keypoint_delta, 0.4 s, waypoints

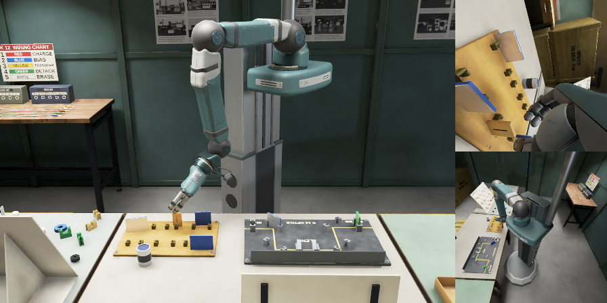R -177 642 1211, -59 80 11, -26 -7 -96, 31, tips 15 24 124, 21 69 126, 4 69 125. Base. Camera 728, -1 35 94, 100 2 0

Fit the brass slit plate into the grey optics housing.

R499532500497499485505501515t500507500i500490500m500492500 B500500500
